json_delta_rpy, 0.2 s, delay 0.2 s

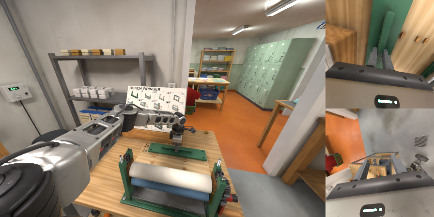R 338 -340 329, 48 0 -88, -77 -48 -42, 61. L 560 291 40, 0 0 -100, -90 -44 0, 16. Base. Head 37 25. Camera 113 56 537, 72 55 -42, 61 -79 0

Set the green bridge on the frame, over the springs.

{"left": {"position": {"x": -0.9, "y": -0.5, "z": 24.4}, "grip": 0.00}}
